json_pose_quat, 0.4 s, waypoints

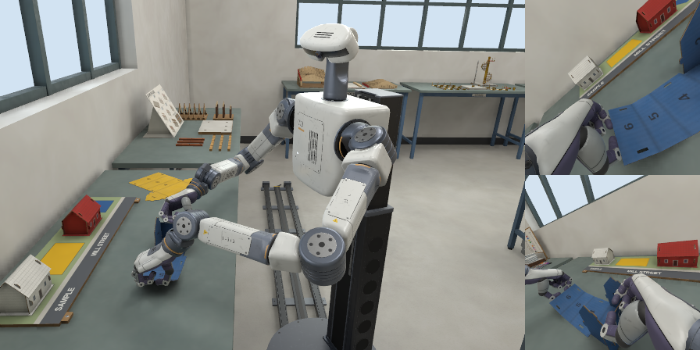R 526 -105 75, 23 76 -60, 97 -19 13, 7, tips 19 31 102, 18 61 108, 6 43 74, -10 40 66, -21 39 60. L 633 116 28, 4 -2 -100, -92 39 -5, 4, tips 16 -33 106, 18 -62 107, 6 -43 74, -10 -40 66, -21 -39 60. Base. Camera 722 1020 673, -37 -86 -36, -92 39 2
{"right": {"position": [0.526, -0.105, 0.075], "rotation": [0.235, -0.671, -0.593, -0.379], "gripper": 0.007, "thumb": [0.019, 0.031, 0.102], "index": [0.018, 0.061, 0.108], "middle": [0.006, 0.043, 0.074], "ring": [-0.010, 0.040, 0.066], "little": [-0.021, 0.039, 0.060]}, "left": {"position": [0.633, 0.116, 0.028], "rotation": [0.011, -0.552, 0.833, -0.020], "gripper": 0.004, "thumb": [0.016, -0.033, 0.106], "index": [0.018, -0.062, 0.107], "middle": [0.006, -0.043, 0.074], "ring": [-0.010, -0.040, 0.066], "little": [-0.021, -0.039, 0.060]}, "base": [0.000, 0.000, 0.000]}

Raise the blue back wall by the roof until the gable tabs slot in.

{"right": {"position": [0.526, -0.106, 0.062], "rotation": [0.233, -0.673, -0.594, -0.375], "gripper": 0.013, "thumb": [0.009, 0.024, 0.105], "index": [0.018, 0.060, 0.108], "ring": [-0.010, 0.040, 0.067], "little": [-0.020, 0.039, 0.059]}, "left": {"position": [0.625, 0.095, 0.048], "rotation": [-0.017, -0.551, 0.834, -0.035], "gripper": 0.005, "thumb": [0.019, -0.032, 0.107], "index": [0.018, -0.061, 0.107], "ring": [-0.011, -0.040, 0.066], "little": [-0.021, -0.038, 0.059]}, "base": [0.000, 0.000, -0.001]}
